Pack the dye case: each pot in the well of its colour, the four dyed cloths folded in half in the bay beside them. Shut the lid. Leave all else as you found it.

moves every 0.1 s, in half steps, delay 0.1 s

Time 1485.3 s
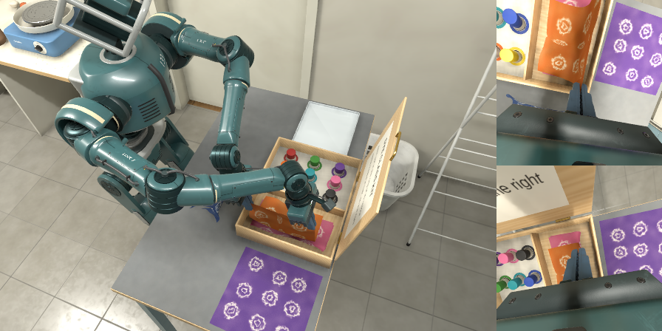C553 R535736379530595488461501408002e447672368 L490736395526596490461501408002e484660472

R510518522495500503500 L509518524495500503500
R509520524495500503500 L511522526493500502500
R511522524493500502500 L513524527492500504500
R511524524493500502500 L513526527495500503500e519498527
R511526524493500502500 L513526527495500503500
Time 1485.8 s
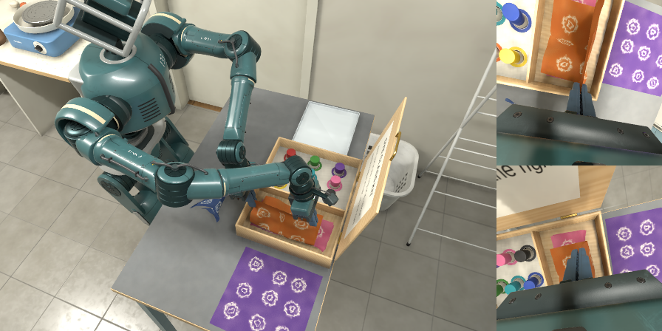C553 R538741384528595484461495408002e451675375 L493741401524596485461495408002e490660478

R509526524493500502500 L511526526495500503500
R511526524 L511528526492500504500
R511528524495500503500 L511528526493500502500
R511528520493500502500 L511528526495500503500
R508528521493500502500 L509528526495500503500
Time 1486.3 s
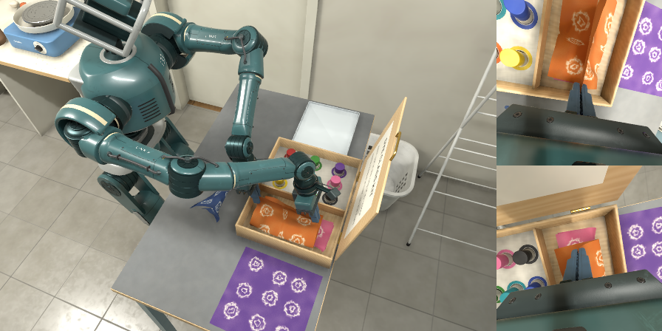C553 R541748391525594479461490408002e456679383 L496748408522595479461489408002e494661485

R508528521493500502500 L511530526493500502500
R510528522493500502500 L509530524493500502500
R509530519495500503500 L509530524495500503500
R509528519495498503500 L508528521495500503500
R507526517495498503500 L507526519495500503500
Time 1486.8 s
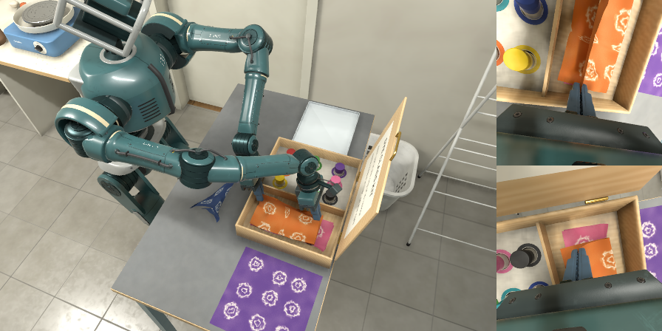C553 R543756397523593473461484409002e460685393 L499756415520595474462483409002e498664491

R506522514496500501500 L507522517495500503500
R505518512496500501500 L506518514
R503512509 L503514511497500501500
R502508507497500501500 L502508507
R501506503 L503506503
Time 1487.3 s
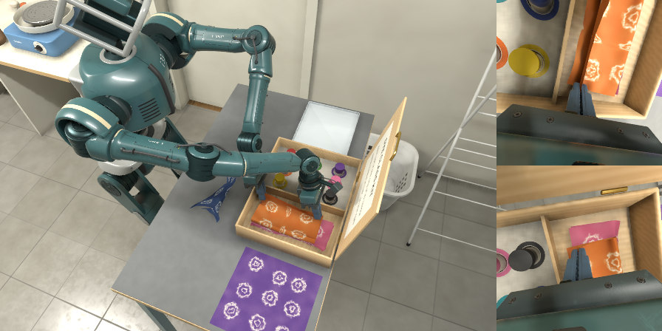C553 R545762400522593470462480410002e462690402 L501762419518594471462479410002e501667496

hold
hold
hold
hold
hold
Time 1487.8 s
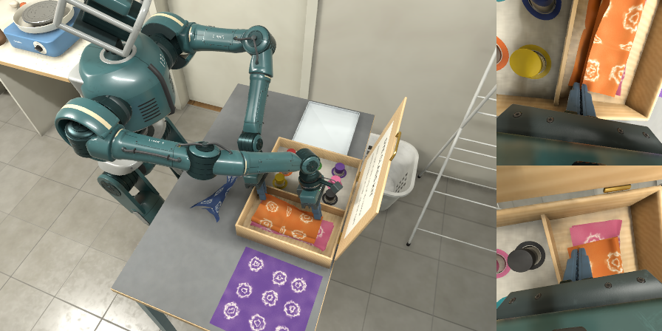C553 R545763401522593469462479410002e462691404 L501763420518594470462479410002e501668496

hold
hold
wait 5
R500500500500500500511 L500500500500500500511
hold
hold
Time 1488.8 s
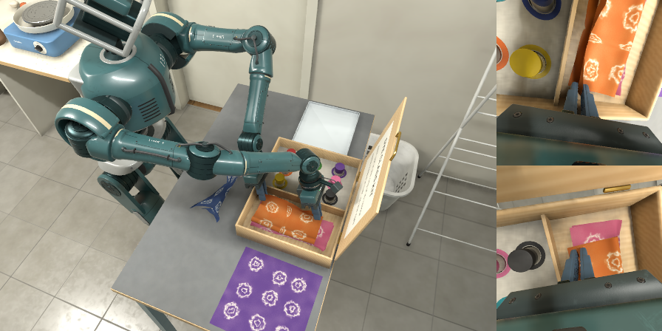C553 R545763401522593469462479410011e462691404 L501763420518594470462479410012e501668496

hold
R502500501 L499500502
R501500503
R502500507 L501500504
R503500509 L503498505
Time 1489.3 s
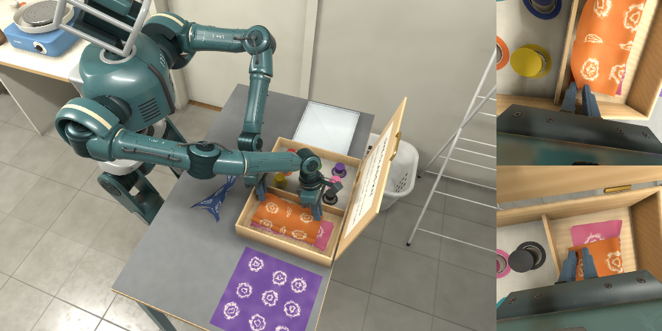C553 R545763401522593469462479410013e462691404 L501763420518594470462479410013e501668496

R505498512 L505498506
R503496509 L505496506
R503492505 L503492505
R501484503 L499484502
R501478503 L498478499
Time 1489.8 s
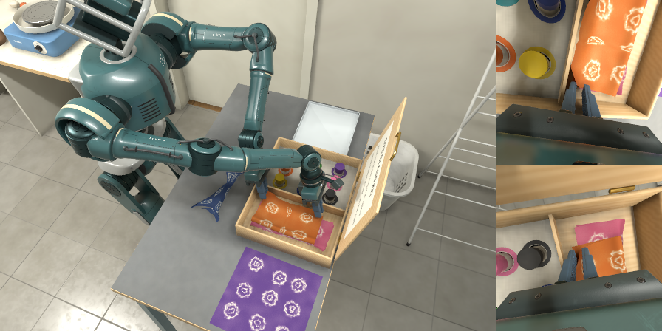C553 R546761403522593469462479410013e462691407 L502761421518594470462479410013e501667498

R500472500 L498474499
R498470499 L500468500
R496466499 L499464502
R497462501 L497462501
R496462501502500501500 L497462503
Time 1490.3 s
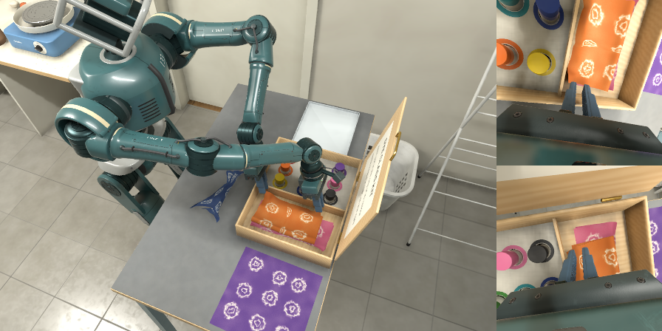C553 R545753404522593469462479410013e462686403 L501753422518594470462479410013e501662500

R494464498503500503487 L496462505503500503500
R490466491507502504500 L498464512507500504500
R485472487510502507500 L501468517511500505500
R483476482512502508500 L499472523511502505500
R479482479512502508500 L500476527510502507500
